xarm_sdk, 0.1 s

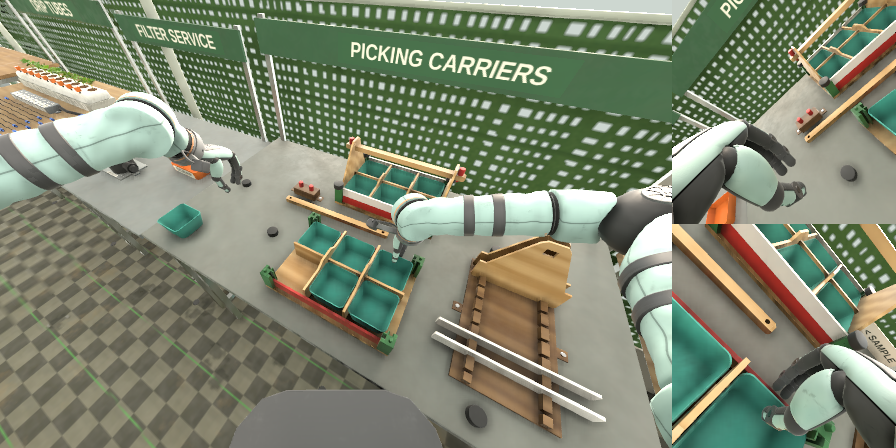R 480 -162 59, -25 14 -96, 83 -48 -29, 19, tips 13 24 104, 17 55 106, 4 55 106. L 557 240 239, -1 1 -100, -94 34 1, 18, tips 13 -24 104, 18 -55 106, 3 -55 105. Base. Head 0 42. Camera 136 0 578, 66 0 -75, 0 -100 0
right.set_servo_cartesian([480.1, -161.6, 59.0, -163.4, 0.1, 59.7])
right.set_gripper_position(196)
right.move_thumb(12.5, 23.8, 104.3)
right.move_index(17.4, 55.0, 105.6)
right.move_middle(3.8, 55.1, 105.5)
left.set_servo_cartesian([556.7, 240.1, 239.1, 179.4, 0.1, -109.9])
left.set_gripper_position(192)
left.move_thumb(12.8, -24.0, 104.2)
left.move_index(18.0, -54.9, 105.5)
left.move_middle(3.4, -54.7, 105.1)
base.move(0.0, 0.0, 0.0)
head.move(-0.1, 42.0)

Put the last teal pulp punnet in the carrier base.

right.set_servo_cartesian([480.2, -161.8, 71.0, -163.4, 0.1, 59.7])
right.move_thumb(12.8, 23.4, 104.4)
right.move_index(17.4, 55.2, 105.8)
right.move_middle(3.9, 55.1, 105.5)
left.set_servo_cartesian([556.6, 240.2, 239.1, 179.4, 0.2, -109.9])
left.set_gripper_position(195)
left.move_thumb(12.6, -23.2, 104.9)
left.move_index(18.0, -55.0, 105.2)
left.move_middle(3.4, -54.8, 105.0)
base.move(-0.1, 0.1, 0.0)
